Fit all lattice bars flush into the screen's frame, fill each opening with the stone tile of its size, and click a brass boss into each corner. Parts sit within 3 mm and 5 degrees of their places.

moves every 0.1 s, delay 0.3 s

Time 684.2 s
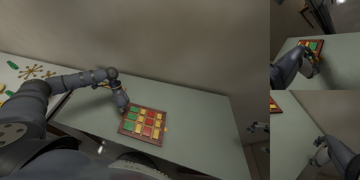C553 R627619275500600500493500600054t515512624i524581626m506581626r490540566l479539559e624546176 L477645318499600501453499588008t518470607i518438608m506455563r490458556l478458551e399584311

L502509464
L501515476
L500513487
L500507495
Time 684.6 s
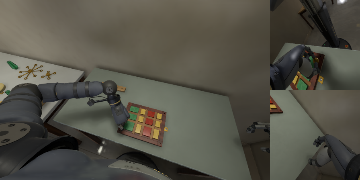C553 R627619275500600500493500600054t515512624i524581626m506581626r490540566l479539559e624546176 L478647298499600501453499588008t518470607i518438608m506455563r490458556l478458551e394586306

hold
hold
hold
L500500501
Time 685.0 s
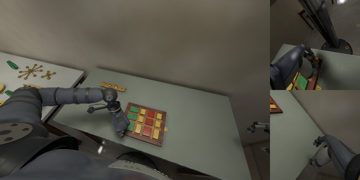C553 R627619275500600500493500600054t515512624i524581626m506581626r490540566l479539559e624546176 L478651294500600500453500588008t518470607i518438608m506455563r490458556l478458551e394588305

L501501501
L501503501500500499500
L500503500
L499503500
L500503500
L500504500
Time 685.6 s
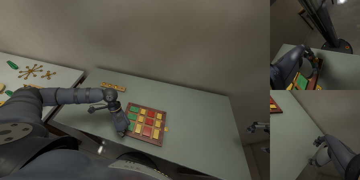C553 R627619275500600500493500600054t515512624i524581626m506581626r490540566l479539559e624546176 L479652294500600500453500588008t518470607i518438608m506455563r490458556l478458551e395588305

L500504500
hold
hold
hold
